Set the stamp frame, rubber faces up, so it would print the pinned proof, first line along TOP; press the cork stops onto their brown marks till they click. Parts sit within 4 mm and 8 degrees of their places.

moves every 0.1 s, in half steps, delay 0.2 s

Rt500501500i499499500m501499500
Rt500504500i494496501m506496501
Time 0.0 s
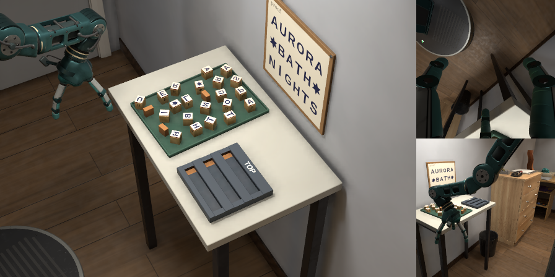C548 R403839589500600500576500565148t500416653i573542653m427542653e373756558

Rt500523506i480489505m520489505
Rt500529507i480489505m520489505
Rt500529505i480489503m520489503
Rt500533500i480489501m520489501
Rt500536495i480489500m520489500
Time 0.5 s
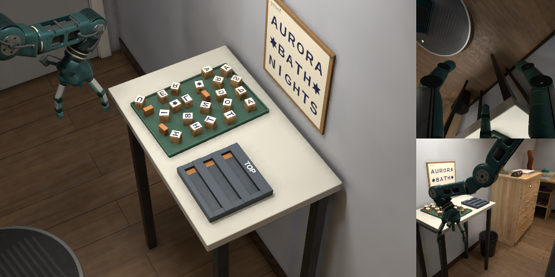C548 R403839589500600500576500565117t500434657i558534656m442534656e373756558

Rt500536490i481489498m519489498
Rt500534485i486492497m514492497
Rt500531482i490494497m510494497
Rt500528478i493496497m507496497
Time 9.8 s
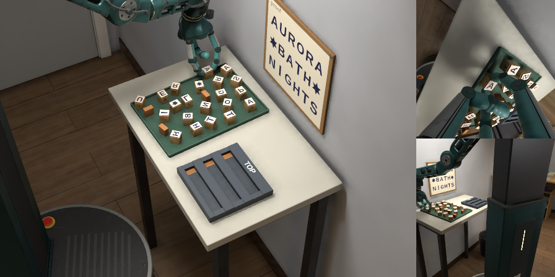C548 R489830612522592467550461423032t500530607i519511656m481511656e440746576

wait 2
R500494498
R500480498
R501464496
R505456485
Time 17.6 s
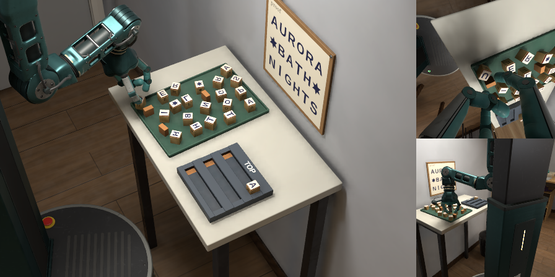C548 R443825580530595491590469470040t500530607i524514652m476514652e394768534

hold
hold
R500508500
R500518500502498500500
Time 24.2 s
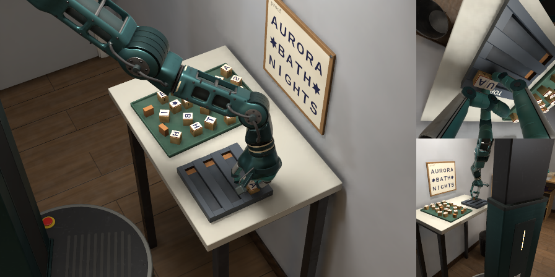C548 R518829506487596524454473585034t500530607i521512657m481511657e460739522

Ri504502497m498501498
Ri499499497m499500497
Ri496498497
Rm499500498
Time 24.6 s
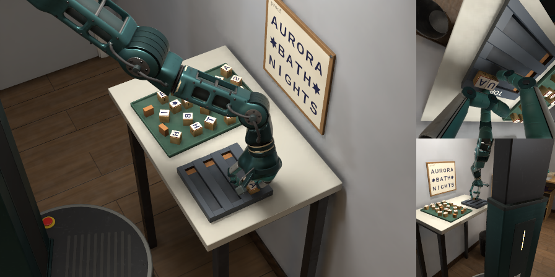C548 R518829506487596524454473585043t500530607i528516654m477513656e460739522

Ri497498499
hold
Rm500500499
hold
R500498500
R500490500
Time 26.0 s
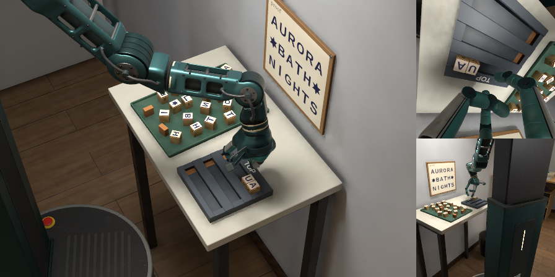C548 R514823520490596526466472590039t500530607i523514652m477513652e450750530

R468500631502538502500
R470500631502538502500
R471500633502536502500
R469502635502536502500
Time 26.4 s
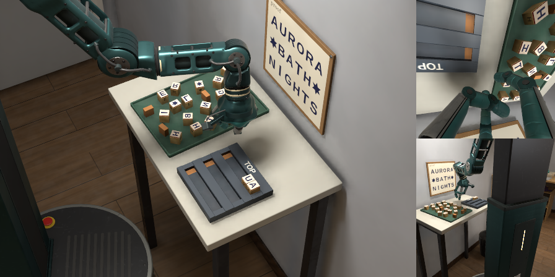C548 R508823548498596528492472596039t500530607i523514652m477513652e442755542

R469502633502538500500
R471502625502536500500
R477504610502530500500
R485508576502520502500
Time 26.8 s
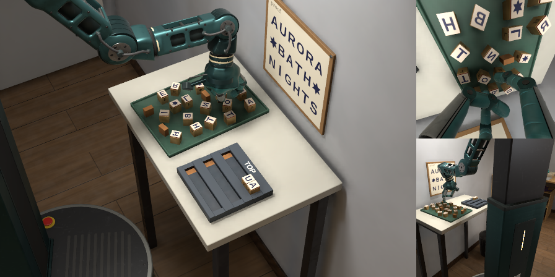C548 R501823577506596528519472594039t500530607i523514652m477513652e440755554

R493510540502512502500
R498506514
R501502504
hold
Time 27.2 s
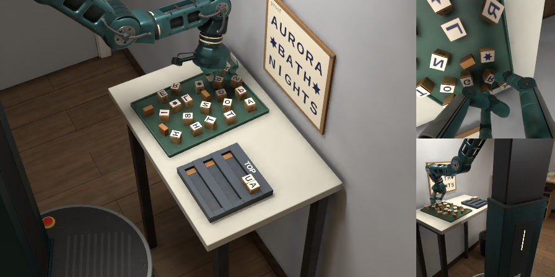C548 R497825595511596527535471589039t500530607i523514652m477513652e441752563

hold
R500510500
R498520500500498500500
R498522498
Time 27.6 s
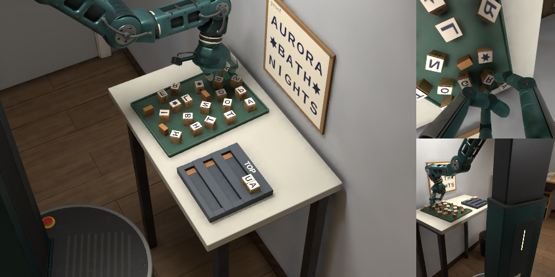C548 R497826595511596527535471589039t500530607i523514652m477513652e441752563

R500518498
R502512500
R500508500
hold
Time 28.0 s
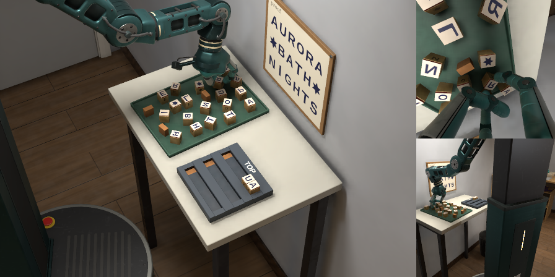C548 R497830595511596527534471589039t500530607i523514652m477513652e442751563

hold
hold
Ri492495501m508495501
hold
Ri492495501m509495501
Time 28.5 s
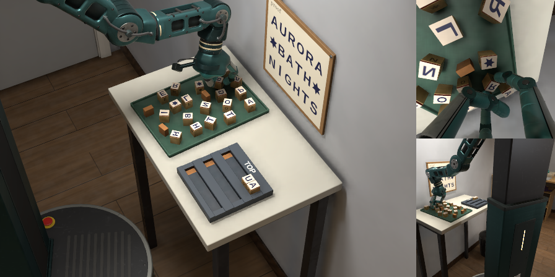C548 R497831595511596527534471589039t500530607i523514652m477513652e442751563

Ri491495500m510494499
Ri490494499m511494498
Ri489494498m513493496
Ri487493496m512493496
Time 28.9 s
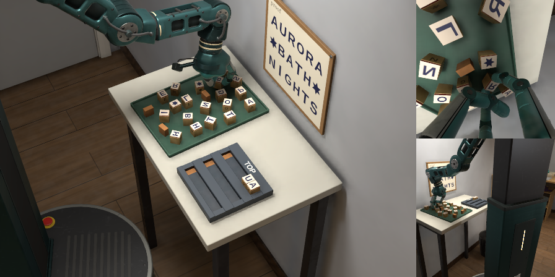C548 R497830595511596527534471589033t500530607i519511655m481511655e442751563

hold
hold
R500492500
R500480500
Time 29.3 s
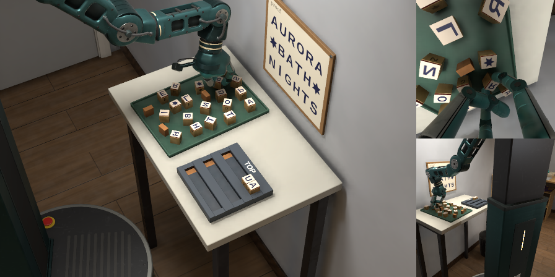C548 R497830595511596527534471589032t500530607i519511657m482510656e442751563

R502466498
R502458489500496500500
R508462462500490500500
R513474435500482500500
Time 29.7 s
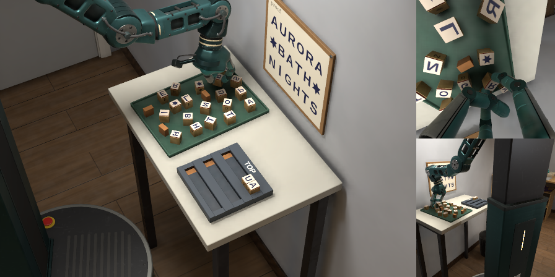C548 R497826594510596527534471589032t500530607i519511657m482510657e441752562

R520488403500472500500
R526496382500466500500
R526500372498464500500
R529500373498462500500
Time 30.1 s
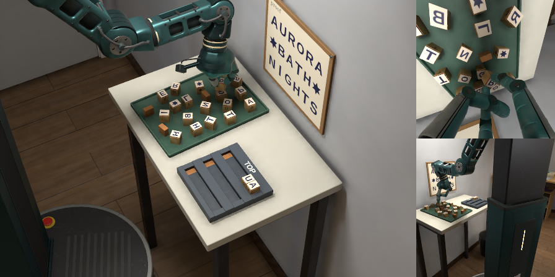C548 R500820581507596529522471593023t500530607i513508655m488507655e439755555

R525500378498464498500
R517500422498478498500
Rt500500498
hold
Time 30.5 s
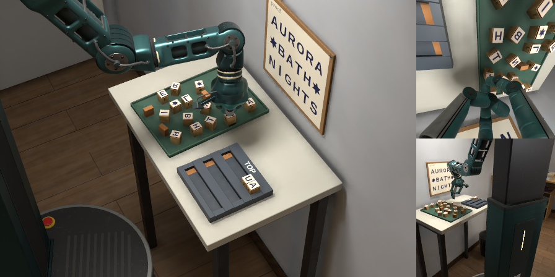C548 R506820554499596529496471596015t500530607i508505653m493504652e440756544

R500500502500500500500t500499498i503502500m496502500
Ri508505500m492505500
hold
Rt500500501i508505499m492505499
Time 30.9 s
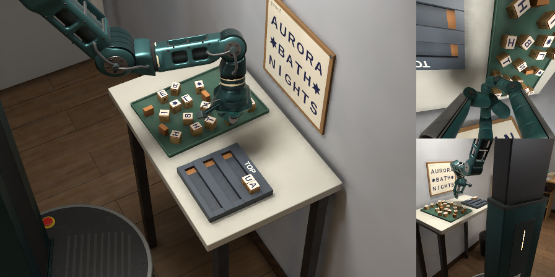C548 R506820551498596529492471595015t500529605i508505653m492504652e441756543

Ri509505500m490506500
Rt500501502i509505500m491505500
Rm493504501
hold
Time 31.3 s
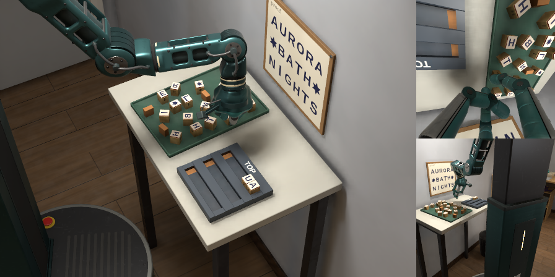C548 R506820550498596529492471595029t500529605i517510652m483510651e441756543

hold
hold
hold
hold
R497496507500502500500
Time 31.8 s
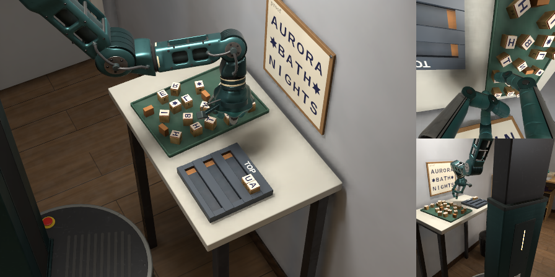C548 R506820550498596529492471595040t500530606i524514652m476514652e441756543

R497492517500508500500
R493492542500518500500
R490494569500528500500
R484498592500538500500
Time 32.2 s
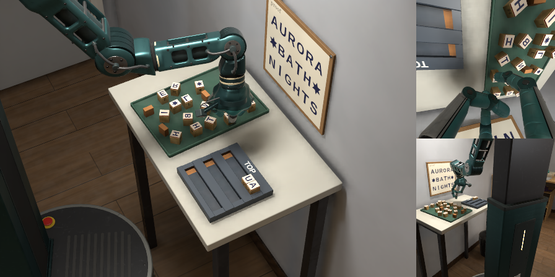C548 R506819552499596529495471596040t500530606i524514652m476514652e440756543

R484498604500542500500
R485500598500540500500
R486500582502534502500
R491500552502522502500
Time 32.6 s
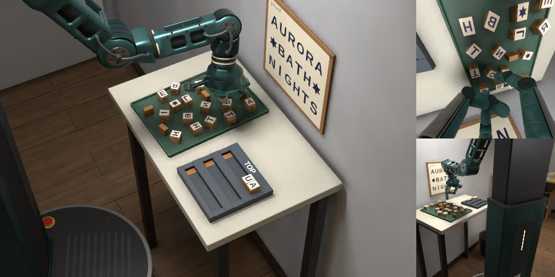C548 R503819570507596528520471594040t500530606i524514652m476514652e440756551

R497500527502510500500
R500500510502504500500
hold
hold
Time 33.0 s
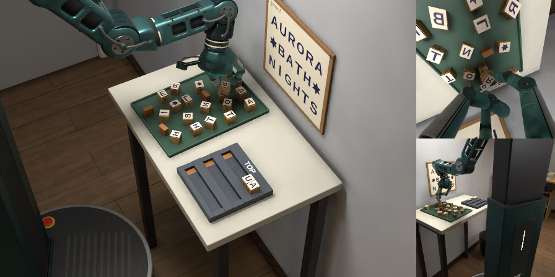C548 R501819583511596527536471589040t500530606i524514652m476514652e441754556

hold
R502508500
R502516498
R500520498
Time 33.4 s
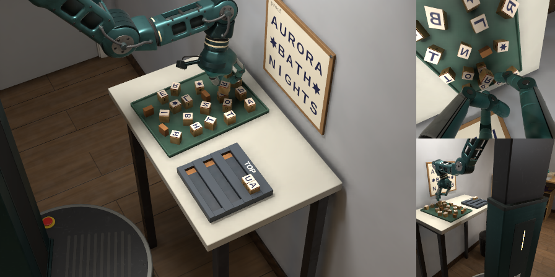C548 R501819583511596527536471588040t500530606i524514652m476514652e441754557

R500518500
R500514500
R500508500
hold
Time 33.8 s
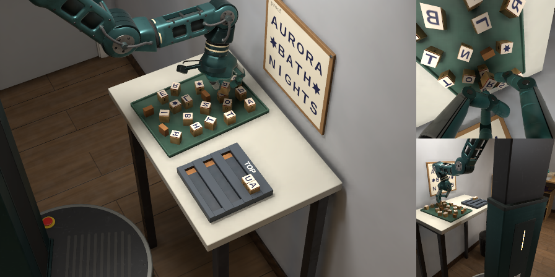C548 R501822583511596527536471588040t500530606i524514652m476514652e441754557

hold
hold
Ri492495500m509495500
Ri492495501m508495501
Ri492495501m508495501
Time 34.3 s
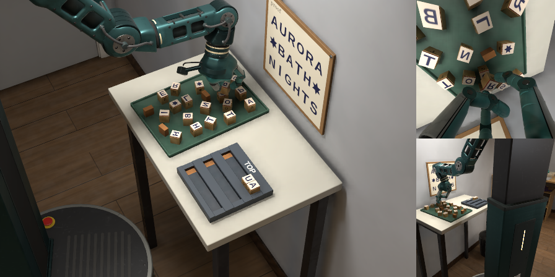C548 R501823583511596527536470588040t500530606i524514652m476514652e441754557

Ri492495501m509495500
Rm509495500
Ri490494499m510494499
Ri488493497m511493497
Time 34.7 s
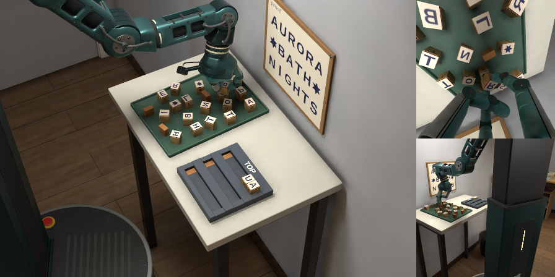C548 R501823583511596527536470588033t500530606i520511655m481511655e441754557

hold
hold
hold
hold
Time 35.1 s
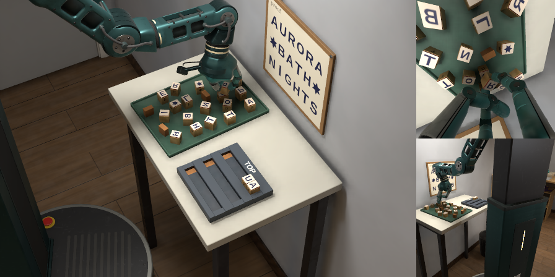C548 R501823583511595527536470588032t500530606i519511657m482511657e441754557

R500496500
R502490498
R503486491498496500500
R504486479498492500500
R509492448500482500500
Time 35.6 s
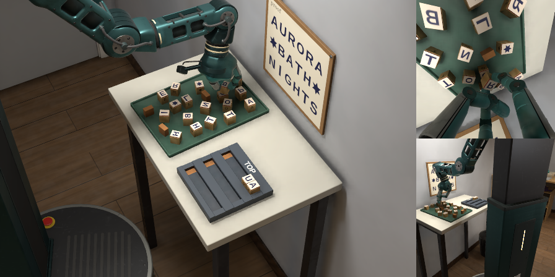C548 R501822583511596527536470588032t500530606i519511658m482511657e441754556

R516498416500472500500
R520500393500464500500
R524498380498458500500
R523500374498456500500
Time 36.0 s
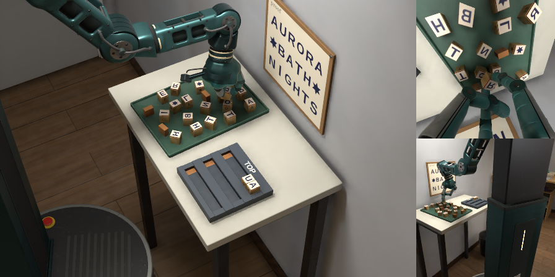C548 R503820572507596528524471593032t500530606i519511658m482511657e441755552

R523500374498456498500
R523500376498456498500
R523498378498456498500
R522498380498456498500
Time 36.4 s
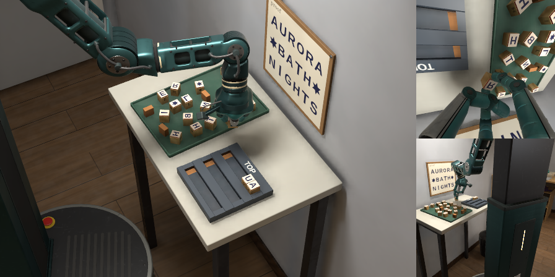C548 R508820546498596529494471596032t500530606i519511658m482511657e442755541

R521500389498458498500
R516500416498468500500
R510502443498480500500
R505510473498490498500
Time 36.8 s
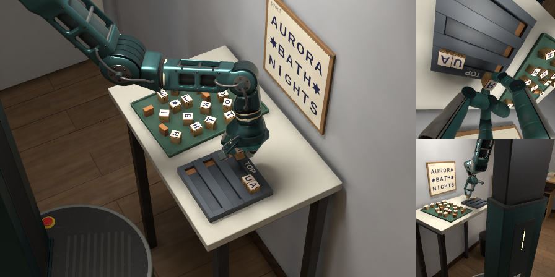C548 R513820520489596526464472589032t500530606i519511658m482511657e448752530

R501520494
R500520502
R500518502
hold
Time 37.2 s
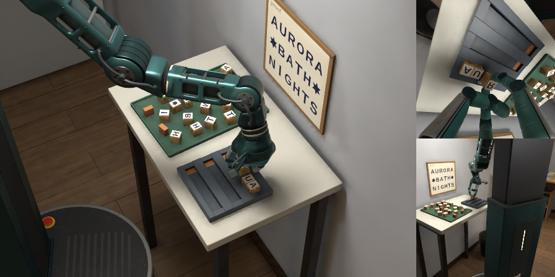C548 R514823512487596524455473585032t500530606i519511658m482511657e450749526

R500504500
hold
hold
R500502498502498502500
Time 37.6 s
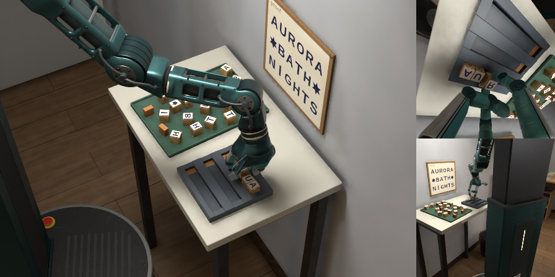C548 R514825512487596524455473585032t500530606i519511658m482511657e451748526

R501506494504498501500
R501508494504498501500
R501512496
R501510496
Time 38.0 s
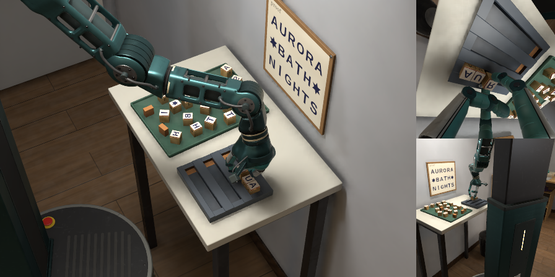C548 R514826512486596525455471584032t500530606i519511658m482511657e452747526

R501508496
R502506498
hold
R500502498
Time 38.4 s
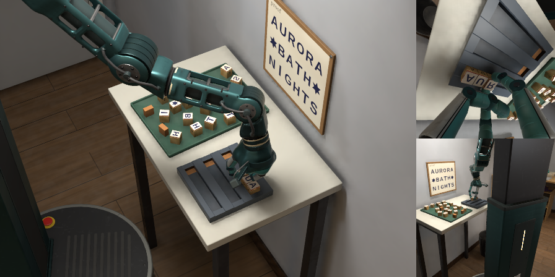C548 R515828511486595526454470584032t500530606i519511658m482511657e454746525

R500504500
R500502500
hold
hold
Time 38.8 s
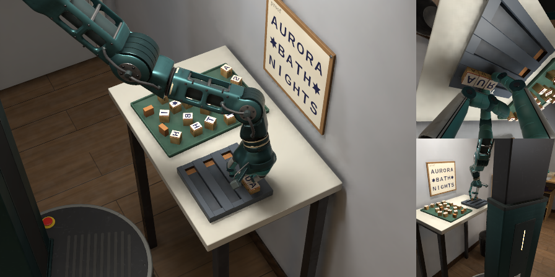C548 R515829511486596526454470584032t500530606i519511658m482511657e455745524

hold
Ri505503499m497502500
Ri508505499m496503500
Rm494503499
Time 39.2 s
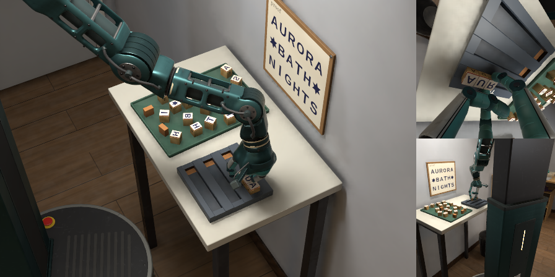C548 R515829511486596526454470584032t500530606i519511658m482511657e455745524

Ri508505498
Ri504502497m499501498
Ri499499497m500500497
Ri496498497
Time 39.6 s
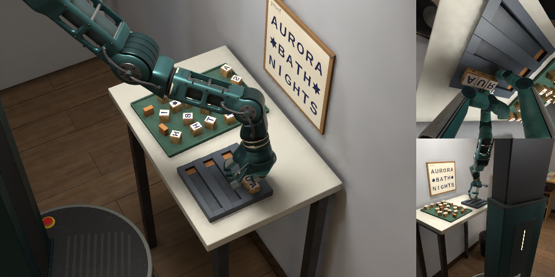C548 R515829511486596526454470584043t500530606i527516656m476514656e455745524

Rm500500498
hold
hold
Rm499500499
hold
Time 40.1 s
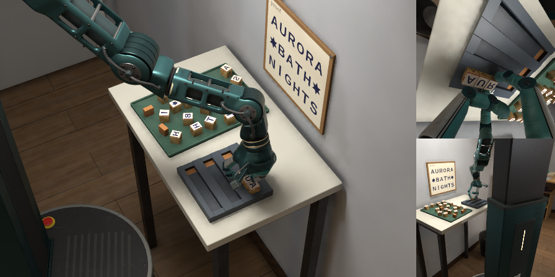C548 R515829511486596526454470584040t500530606i525514652m477513653e455745524

hold
R500490500
R500480502500502500500
R497476509500510500500
R494478521502522502500
